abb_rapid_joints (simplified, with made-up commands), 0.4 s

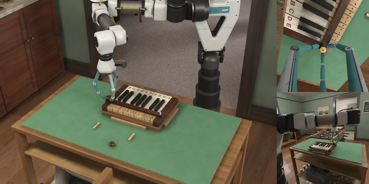R joints 77 102 -76 122 92 -87 58, 358 -555 88, 0 1 -100, 80 -59 0, 33, tips 0 -23 199, 20 11 199, -20 11 199. Torso joints 341. Base. Camera 1845 -456 1072, -84 2 -54, 4 100 -3
MoveAbsJ [77.0,101.6,-76.3,122.3,91.7,-87.0,57.6], v10, fine, tool0;
g_MoveTo 33.0;
Set_thumb [0.0,-22.9,199.0];
Set_index [20.1,11.3,199.3];
Set_middle [-19.8,11.1,199.1];
Set_torso [341.3];
Set_base [0.0,0.0,0.0];

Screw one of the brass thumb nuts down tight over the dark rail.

MoveAbsJ [77.1,101.5,-76.4,122.3,91.3,-87.3,-2.7], v10, fine, tool0;
g_MoveTo 33.3;
Set_thumb [0.0,-22.1,198.9];
Set_index [19.9,11.1,199.2];
Set_middle [-19.7,10.5,199.0];
Set_base [0.0,0.1,0.0];
